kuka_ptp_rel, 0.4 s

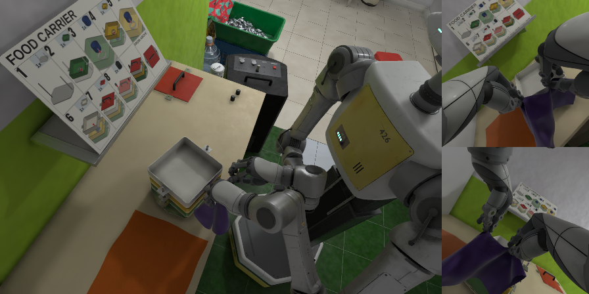R joints 8 -1 -66 117 -73 -104 65, 434 -23 1079, 58 -22 -78, 69 -38 62, 0, tips 18 45 134, 26 58 137, 6 65 134, -11 55 131. L joints 28 32 -43 138 27 -81 30, 505 36 1080, 15 -15 -98, -70 69 -21, 0, tips 18 -47 133, 28 -55 136, 7 -58 133, -11 -51 131. Torso joints 863. Base. Camera 646 309 1817, -21 -51 -83, -97 18 14

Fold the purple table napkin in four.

R: PTP_REL {A1 -0.37, A2 4.66, A3 4.08, A4 0.57, A5 4.00, A6 3.98, A7 2.67}
R: GRIP(0.0)
R: SET_index({index_x 0.1, index_y -1.3, index_z -0.2})
L: PTP_REL {A1 2.13, A2 -4.03, A3 -2.43, A4 -7.09, A5 -2.23, A6 2.68, A7 -0.86}
L: GRIP(0.3)
